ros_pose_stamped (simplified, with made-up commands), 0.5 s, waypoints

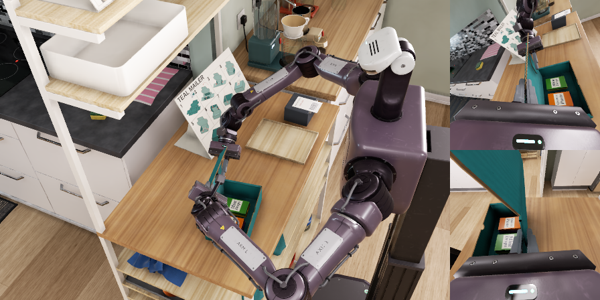R 553 -74 136, 0 84 -55, 100 0 -1, 8. L 538 81 257, 25 -85 -46, -87 1 -50, 2. Base. Camera 176 1000 1374, 22 -68 -70, -96 -27 -5
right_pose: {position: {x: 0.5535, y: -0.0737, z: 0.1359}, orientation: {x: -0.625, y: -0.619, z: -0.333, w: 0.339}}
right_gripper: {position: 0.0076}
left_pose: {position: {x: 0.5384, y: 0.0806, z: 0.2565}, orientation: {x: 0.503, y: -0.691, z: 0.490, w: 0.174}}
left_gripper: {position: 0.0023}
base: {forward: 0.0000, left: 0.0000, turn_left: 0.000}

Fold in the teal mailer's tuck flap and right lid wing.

right_pose: {position: {x: 0.5547, y: -0.0738, z: 0.1362}, orientation: {x: -0.630, y: -0.612, z: -0.334, w: 0.342}}
right_gripper: {position: 0.0002}
left_pose: {position: {x: 0.5261, y: 0.0800, z: 0.2439}, orientation: {x: 0.403, y: -0.708, z: 0.578, w: 0.043}}
left_gripper: {position: 0.0001}
